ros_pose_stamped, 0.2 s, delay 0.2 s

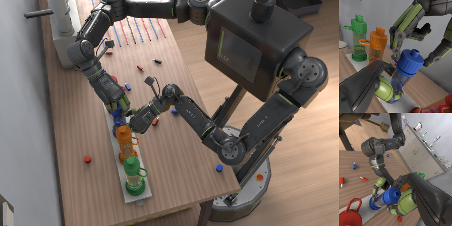R 455 -210 181, 0 0 -100, -14 99 0, 54, tips 15 12 125, 24 81 126, 6 81 125, -10 40 66, -21 40 59. L 455 -208 79, 42 -71 -56, -86 -50 0, 41, tips 14 -17 124, 24 -73 125, 6 -74 126, -10 -43 56, -22 -42 51. Base. Camera 810 429 1120, -40 -42 -81, -73 68 0
right_pose: {position: {x: 0.4546, y: -0.2097, z: 0.1810}, orientation: {x: -0.068, y: 0.998, z: -0.001, w: 0.000}}
right_gripper: {position: 0.0538}
right_thumb: {thumb_x: 0.0150, thumb_y: 0.0122, thumb_z: 0.1246}
right_index: {index_x: 0.0239, index_y: 0.0811, index_z: 0.1255}
right_middle: {middle_x: 0.0058, middle_y: 0.0808, middle_z: 0.1254}
right_ring: {ring_x: -0.0099, ring_y: 0.0400, ring_z: 0.0657}
right_little: {little_x: -0.0212, little_y: 0.0397, little_z: 0.0588}
left_pose: {position: {x: 0.4550, y: -0.2081, z: 0.0787}, orientation: {x: 0.767, y: -0.441, z: 0.406, w: 0.231}}
left_gripper: {position: 0.0415}
left_thumb: {thumb_x: 0.0141, thumb_y: -0.0170, thumb_z: 0.1242}
left_index: {index_x: 0.0236, index_y: -0.0732, index_z: 0.1254}
left_middle: {middle_x: 0.0059, middle_y: -0.0738, middle_z: 0.1256}
left_ring: {ring_x: -0.0102, ring_y: -0.0428, ring_z: 0.0556}
left_little: {little_x: -0.0221, little_y: -0.0421, little_z: 0.0508}
base: {forward: 0.0000, left: 0.0000, turn_left: 0.000}

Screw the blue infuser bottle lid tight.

right_pose: {position: {x: 0.4548, y: -0.2079, z: 0.1813}, orientation: {x: -0.347, y: 0.938, z: 0.002, w: 0.000}}
right_gripper: {position: 0.0536}
right_thumb: {thumb_x: 0.0151, thumb_y: 0.0120, thumb_z: 0.1246}
right_index: {index_x: 0.0236, index_y: 0.0814, index_z: 0.1255}
right_middle: {middle_x: 0.0058, middle_y: 0.0812, middle_z: 0.1253}
right_ring: {ring_x: -0.0099, ring_y: 0.0398, ring_z: 0.0656}
right_little: {little_x: -0.0213, little_y: 0.0387, little_z: 0.0597}
left_pose: {position: {x: 0.4552, y: -0.2076, z: 0.0788}, orientation: {x: 0.766, y: -0.441, z: 0.406, w: 0.232}}
left_gripper: {position: 0.0269}
left_thumb: {thumb_x: 0.0158, thumb_y: -0.0410, thumb_z: 0.1193}
left_index: {index_x: 0.0225, index_y: -0.0619, index_z: 0.1231}
left_middle: {middle_x: 0.0055, middle_y: -0.0617, middle_z: 0.1222}
left_ring: {ring_x: -0.0103, ring_y: -0.0430, ring_z: 0.0552}
left_little: {little_x: -0.0215, little_y: -0.0416, little_z: 0.0509}
base: {forward: -0.0001, left: 0.0001, turn_left: 0.000}
